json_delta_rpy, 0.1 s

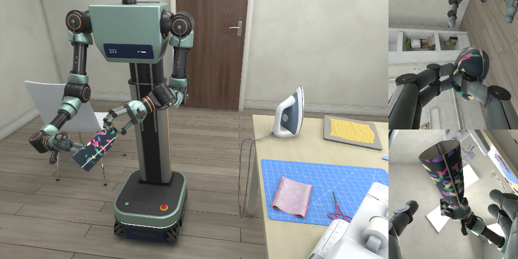R 535 -67 928, 30 93 22, -55 35 -76, 102, tips 0 -60 146, 12 59 147, -12 59 147. L 539 57 1008, 65 -70 -31, -21 23 -95, 0, tips 0 7 143, 12 -6 142, -12 -5 141. Camera 1298 467 1448, -87 -12 -48, -14 99 0

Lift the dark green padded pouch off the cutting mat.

{}
